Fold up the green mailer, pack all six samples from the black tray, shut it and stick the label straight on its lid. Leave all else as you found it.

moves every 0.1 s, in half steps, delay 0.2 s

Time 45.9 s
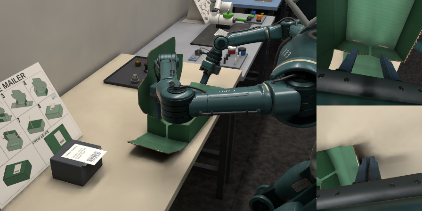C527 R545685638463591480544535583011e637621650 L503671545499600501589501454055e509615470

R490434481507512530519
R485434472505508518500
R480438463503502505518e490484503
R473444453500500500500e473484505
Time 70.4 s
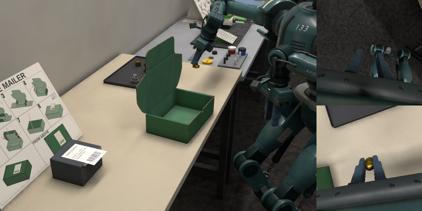C527 R537660652466593517545500589018e571611716 L586655515499600499473501596034e644611469

R455498381498502499500e427496384
R446498383e444494388
R443498386
R442498388
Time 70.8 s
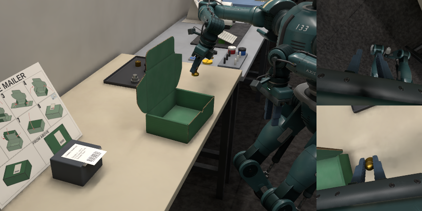C527 R532659627467593518547499589018e552610692 L586655515499600499473501596034e644611469

R440498387
R439498385498500501500
R439498385
R441500385499500502500e505494377
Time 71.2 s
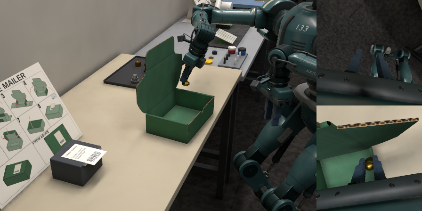C527 R521659603467593518547499588018e544610667 L586655515499600499473501596034e644611469

R442500390499500502500e516492376
R442498396e526494377
R460498432498500501500e523496413
R482498475
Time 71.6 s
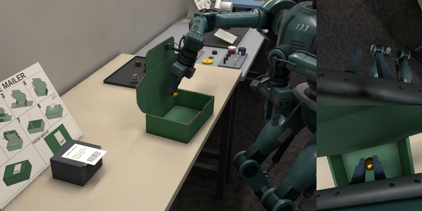C527 R509659579468593519548499588018e545609641 L586655515499600499473501596034e644610469

hold
hold
hold
hold
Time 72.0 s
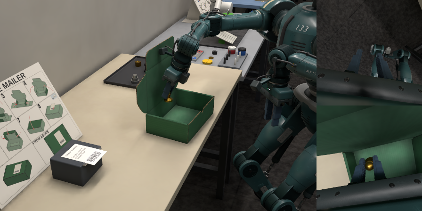C527 R504659570467593518548500588018e548609630 L586655515499600499473501596034e644611469

R500500500 B501502501
B502507504
B504512507
B504513508
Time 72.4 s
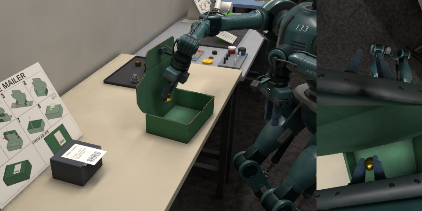C527 R504659569467593517548500588018e548609630 L586655515499600499473501596034e644611469

B503508505
hold
hold
hold
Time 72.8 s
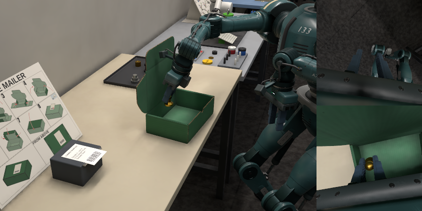C527 R504659562467593517546500589018e548609623 L588656509499600499472501596034e647611464

hold
hold
hold
R500546500
R501592498
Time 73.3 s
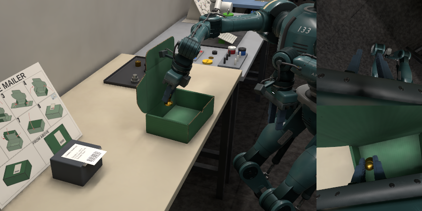C527 R504659562467593517546500589018e547609624 L587655509499600499472501596034e647611464

R499610498
R499596498
R501570498
R501546498e504516493
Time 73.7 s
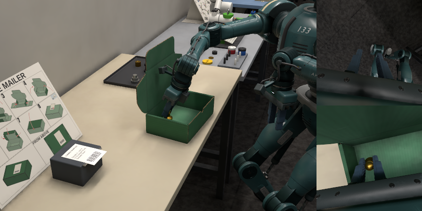C527 R504677562467593517546500589018e548617623 L587655509499600499472501596034e647611464

R500520500e501504496
R500504500500500500510
hold
hold
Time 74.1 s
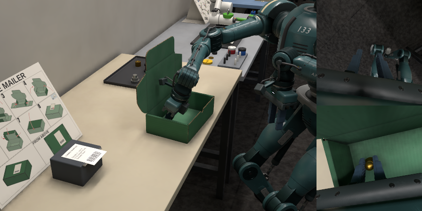C527 R504685562467593517546500589018e549622622 L587655509499600499472501596034e647611464

hold
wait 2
R499448502
R503396505
R510376517
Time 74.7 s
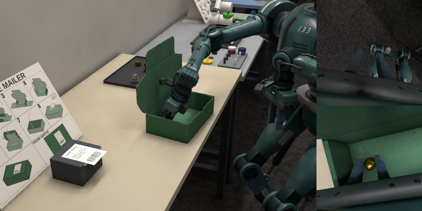C527 R504684562467593517546500589028e549621622 L587655509499600499472501596034e647611464

R522396539501498498506e479444554
R536434572e477460591
R549472601499498496506
R555498615500498494500
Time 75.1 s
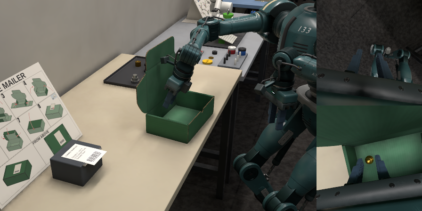C527 R507661568467593516545500589034e544609634 L587655509499600499472501596034e647611464

R556500618500498494504
R558504618499496496500
R558504618499496496504e517502623
R559504616500498494500e529500620
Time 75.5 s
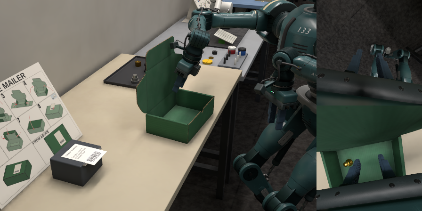C527 R517659588468594515544500590043e542610654 L587655509499600499472501596034e646611464

R558504618500498494504e539500621
R558506618500498494500
R551504620500498494504
R532506621500498494500
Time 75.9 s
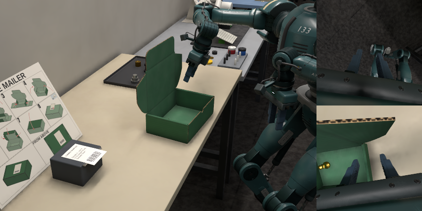C527 R529659612470595513541501591051e548611680 L587655509499600499472501596034e647611464

R511508624500496494500
R482508622499496496500
R457508617499496496500
R438510611
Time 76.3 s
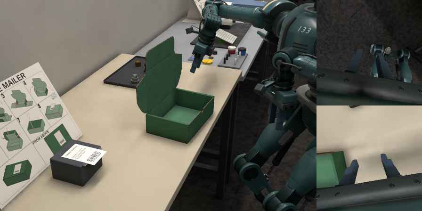C527 R536660638474596511539500592055e564612705 L587655509499600499472501596034e647611464

R429510607499498496500
R425508604499498498500
R425508604499496498500
R427510604
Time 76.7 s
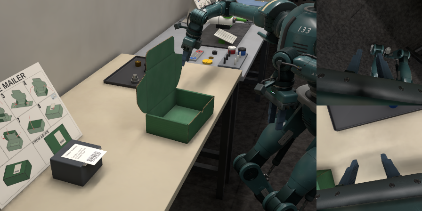C527 R522662664477597509537500593055e582612719 L587655509499600499472501596034e647611464

R425508604501496498500
R425508606501496498500
R431508597e482496491 Le498500499
R457506558500498500500
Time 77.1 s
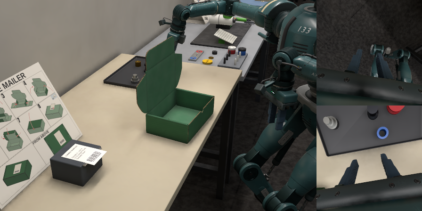C527 R509664684479598508535500594055e583612720 L587655509499600499472501596034e647611464

R482502520
R498502499
hold
R500506500500502500503
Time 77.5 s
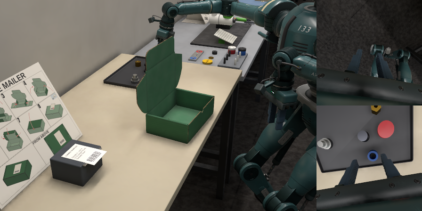C527 R500665697480598507533500594055e581612719 L587655509499600499472501596034e646611464

R501540502
R505576505
R504590509
R504582509500500500495
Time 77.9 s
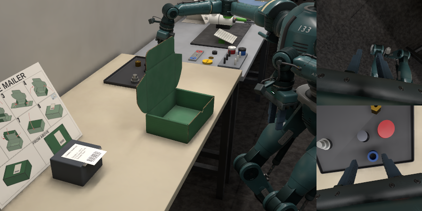C527 R500670697480598507534500594058e581613719 L587655509499600499472501596034e647611464

R503560503
R502540501
R500520500
hold
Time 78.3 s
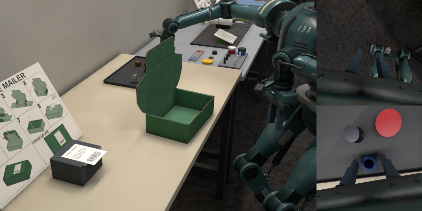C527 R501686699481598507534500594053e581615718 L587655509499600499472501596034e647611464

hold
R501498498500500500466
hold
hold
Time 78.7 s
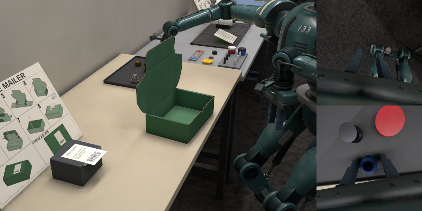C527 R501687699480598507534500594052e581616718 L587655509499600499472501596034e647611464

hold
hold
hold
hold
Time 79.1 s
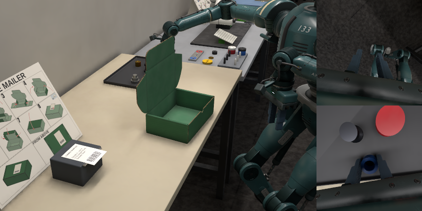C527 R501687699481598507534500594035e581616718 L587655509499600499472501596034e647611464

hold
R503448497
R510400486
R531396457
R552428425501502498500
R564456404
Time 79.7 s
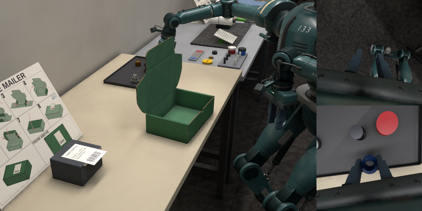C527 R502674696480598507534500594035e582614719 L587655509499600499472501596034e646611464

R571474393499504498500
R575484388
R575486390
R575486390501504498500
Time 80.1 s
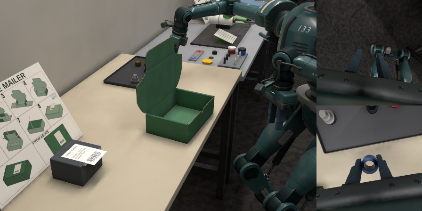C527 R516665676480598508536500593035e584612720 L587655509499600499472501596034e646611464

R573484388
R569486388499504498500e439488460 Le498500499
R562486382e424482445
R544488379498504499500
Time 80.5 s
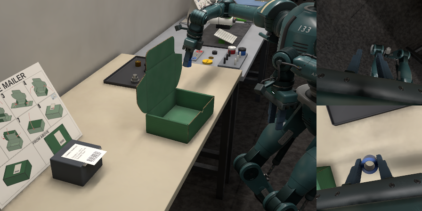C527 R530662653480598508538500593035e577613716 L587655509499600499472501596034e646611464

R525492374
R499494371501504498500
R480498372
R470500371498502499500e435496376
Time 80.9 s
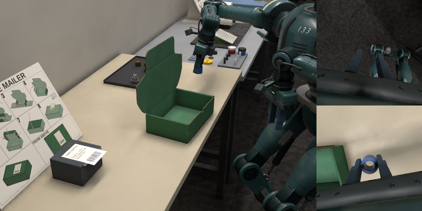C527 R538660628481598509540500592035e560611701 L587655509499600499472501596034e646612464

R467500374498502501500e453492379
R465498374498504501500
R463500373
R462500375498502501500
